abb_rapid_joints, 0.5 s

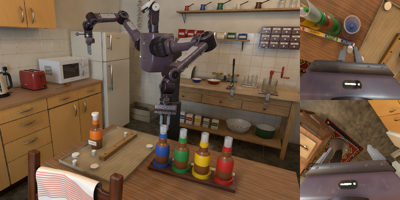R joints -26 142 29 92 -78 45 123, 488 -337 495, 0 0 -100, 0 -100 0, 110. L joints 70 125 -104 116 -48 -14 -41, 198 587 190, 13 22 -97, 87 -49 0, 21. Torso joints 847. Base. Camera 613 1502 646, -33 -90 -29, -94 33 3
T_ROB_R: MoveAbsJ [-25.9,142.4,29.5,92.4,-78.5,45.0,123.0], vmax, fine, tool0;
T_ROB_R: g_MoveTo 110.0;
T_ROB_L: MoveAbsJ [70.0,124.9,-104.2,116.3,-47.5,-14.0,-41.5], vmax, fine, tool0;
T_ROB_L: g_MoveTo 21.3;
Set_torso [847.3];
Set_base [0.0,0.0,0.0];

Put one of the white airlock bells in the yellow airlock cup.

T_ROB_R: MoveAbsJ [-25.9,142.5,29.5,92.3,-78.6,45.1,122.9], vmax, fine, tool0;
T_ROB_L: MoveAbsJ [68.8,134.3,-91.8,108.7,-58.8,-2.4,-41.6], vmax, fine, tool0;
T_ROB_L: g_MoveTo 18.0;
Set_torso [846.1];
Set_base [0.0,-0.1,0.0];
